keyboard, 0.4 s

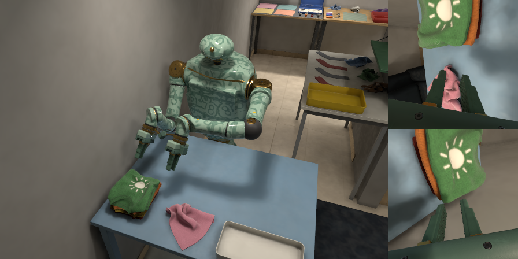R -277 912 1014, -37 76 -54, -27 -64 -72, 24. L -120 912 932, -32 81 -49, 51 59 63, 24. Base. Camera 1072, -1 60 80, 100 2 0

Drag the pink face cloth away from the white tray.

L> d36 f1 s33 k2 e10 l11
